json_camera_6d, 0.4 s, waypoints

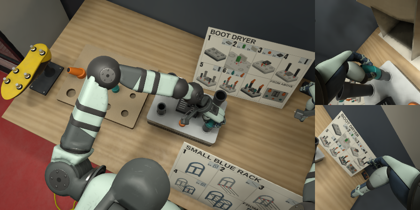R 446 -4 807, -1 35 94, 24 -91 34, 81, tips 13 -10 103, 18 89 104, 3 90 105, -11 90 102. L 203 66 989, 1 37 93, -95 -29 13, 20, tips 13 -23 104, 20 -53 105, 5 -59 105, -8 -36 47. Base. Camera 1124, 1 -35 -94
{"right": {"position": [0.446, -0.004, 0.807], "rotation": [-0.972, -0.223, 0.074, 0.235, -0.911, 0.339], "gripper": 0.081, "thumb": [0.013, -0.010, 0.103], "index": [0.018, 0.089, 0.104], "middle": [0.003, 0.090, 0.105], "ring": [-0.011, 0.090, 0.102]}, "left": {"position": [0.203, 0.066, 0.989], "rotation": [-0.315, 0.883, -0.348, -0.949, -0.288, 0.130], "gripper": 0.020, "thumb": [0.013, -0.023, 0.104], "index": [0.020, -0.053, 0.105], "middle": [0.005, -0.059, 0.105], "ring": [-0.008, -0.036, 0.047]}, "base": [0.000, 0.000, 0.000]}

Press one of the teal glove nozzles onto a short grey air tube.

{"right": {"position": [0.446, -0.004, 0.807], "rotation": [-0.972, -0.223, 0.075, 0.235, -0.910, 0.340], "gripper": 0.081, "thumb": [0.013, -0.010, 0.103], "index": [0.018, 0.089, 0.104], "middle": [0.003, 0.090, 0.105], "ring": [-0.011, 0.090, 0.102]}, "left": {"position": [0.198, 0.073, 1.009], "rotation": [-0.314, 0.882, -0.352, -0.950, -0.289, 0.122], "gripper": 0.005, "thumb": [0.015, -0.048, 0.094], "index": [0.018, -0.042, 0.101], "middle": [0.005, -0.043, 0.100], "ring": [-0.008, -0.036, 0.047]}, "base": [0.000, 0.000, 0.000]}
